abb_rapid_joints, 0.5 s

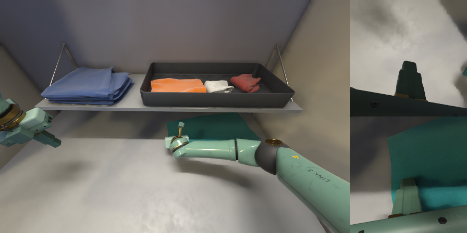R joints 67 11 -99 79 27 -69 -68, 581 6 18, 76 14 -64, 14 -99 -4, 0. L joints 91 88 -81 118 126 -97 -91, 394 397 231, 13 -18 -97, 48 -85 22, 0. Torso joints 339. Base. Head 0 43. Camera 148 0 581, 73 0 -68, 0 -100 0
T_ROB_R: MoveAbsJ [66.7,11.3,-99.4,79.1,26.8,-69.1,-68.3], vmax, fine, tool0;
T_ROB_R: g_MoveTo 0.0;
T_ROB_L: MoveAbsJ [91.0,88.0,-81.2,117.8,126.0,-97.1,-91.4], vmax, fine, tool0;
T_ROB_L: g_MoveTo 0.0;
Set_torso [339.4];
Set_base [0.0,0.0,0.0];
Set_head [0.1,43.1];

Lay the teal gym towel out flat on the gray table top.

T_ROB_R: MoveAbsJ [66.3,8.4,-99.1,80.8,31.9,-71.1,-70.5], vmax, fine, tool0;
T_ROB_L: MoveAbsJ [91.0,88.0,-81.2,117.7,126.1,-97.1,-91.5], vmax, fine, tool0;
Set_base [0.0,-0.1,0.0];
